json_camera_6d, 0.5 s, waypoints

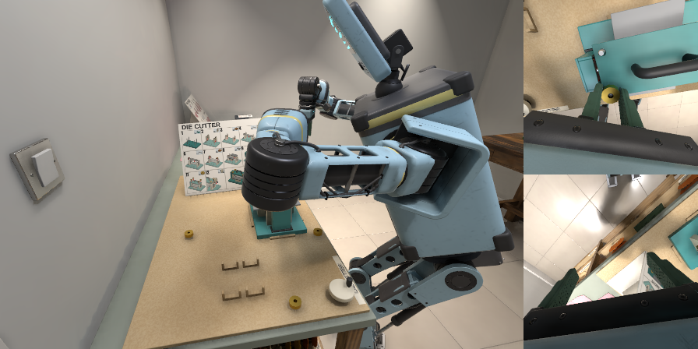R 191 -163 1055, 3 90 43, -36 41 -84, 110. L 82 52 755, 2 90 44, 26 -43 87, 27. Base. Camera 1359, -3 -90 -43
{"right": {"position": [0.191, -0.163, 1.055], "rotation": [0.934, 0.129, -0.334, -0.357, 0.413, -0.838], "gripper": 0.110}, "left": {"position": [0.082, 0.052, 0.755], "rotation": [-0.966, -0.097, 0.240, 0.258, -0.426, 0.867], "gripper": 0.027}, "base": [0.000, 0.000, 0.000]}

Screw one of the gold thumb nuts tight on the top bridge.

{"right": {"position": [0.192, -0.162, 1.055], "rotation": [0.934, 0.130, -0.333, -0.357, 0.415, -0.837], "gripper": 0.110}, "left": {"position": [0.083, 0.052, 0.754], "rotation": [-0.439, -0.381, 0.813, 0.898, -0.204, 0.389], "gripper": 0.013}, "base": [0.000, 0.000, -0.001]}
